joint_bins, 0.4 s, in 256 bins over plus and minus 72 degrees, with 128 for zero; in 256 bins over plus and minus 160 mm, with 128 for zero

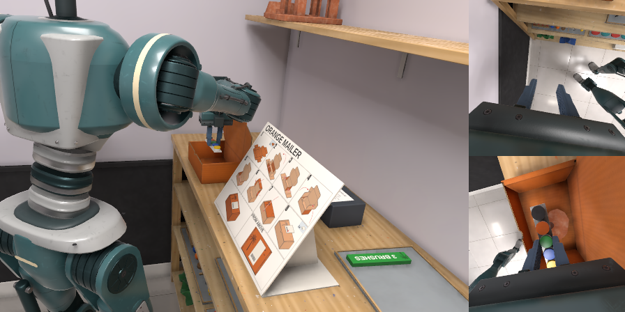R joints 72 8 -75 51 69 -81 -1, 603 -56 938, 8 8 -99, 66 -75 -1, 23. L joints 85 67 -81 118 84 -86 -3, 433 275 1068, 19 -5 -98, -80 -59 -13, 40. Torso joints 478. Base. Camera -571 -624 1408, 86 35 -37, 41 -91 8

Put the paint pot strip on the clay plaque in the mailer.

128 127 128 125 128 129 126 48 128 128 128 128 128 128 128 93 128 128 128 128
